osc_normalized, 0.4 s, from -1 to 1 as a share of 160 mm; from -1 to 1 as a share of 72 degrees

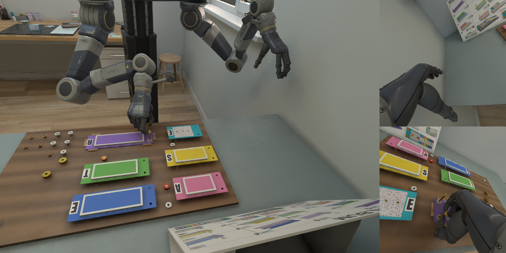R 435 -143 833, 8 11 -99, 79 -61 0, 14, tips 18 26 106, 17 67 108, 6 44 74, -10 40 65, -22 40 58. L 495 337 1032, 4 1 -100, -99 -10 -4, 96, tips 15 12 123, 21 -106 124, 4 -106 125, -13 -107 122, -28 -104 102. Base. Camera 1000 -305 1311, -67 41 -62, 47 88 8

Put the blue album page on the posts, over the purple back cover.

[0.260, -0.176, 0.243, -0.016, 0.013, 0.052, 0.71, 0.000, 0.000, 0.000, 0.000, 0.000, 0.000, 0.000, 0.000, 0.000, 0.000, 0.000, 0.000, 0.002, -0.003, 0.006, 0.000, 0.000, 0.000, 0.000, 0.000, 0.000, -1.00, 0.000, 0.000, 0.000, 0.000, 0.000, 0.000, 0.000, 0.000, 0.000, 0.000, 0.000, 0.000, 0.000, 0.000, 0.000, 0.000, 0.000, 0.000]
